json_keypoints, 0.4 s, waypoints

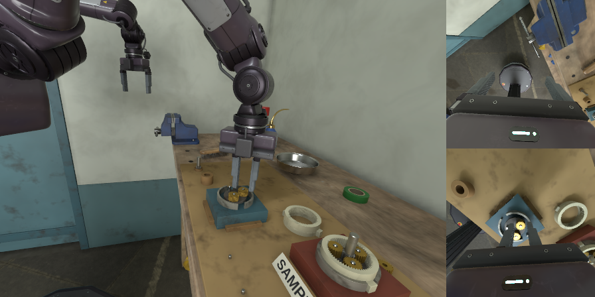R 199 -593 80, 0 0 -100, 1 -100 0, 27. L 511 -35 240, 0 0 -100, 0 -100 0, 110. Base. Camera -196 -670 291, 90 30 -31, 33 -94 6
{"right": {"points": [198.9, -592.8, 199.9, 198.2, -569.4, 79.9, 198.8, -616.4, 79.9]}, "left": {"points": [511.0, -34.7, 359.7, 510.8, -99.5, 239.7, 510.9, 30.5, 239.8]}, "base": [0.0, 0.0, 0.000]}

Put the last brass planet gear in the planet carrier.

{"right": {"points": [181.9, -651.9, 229.0, 183.5, -624.2, 108.9, 180.3, -680.2, 109.1]}, "left": {"points": [511.1, -34.0, 359.8, 510.8, -99.0, 239.7, 510.8, 31.0, 239.8]}, "base": [-0.1, -0.1, 0.000]}
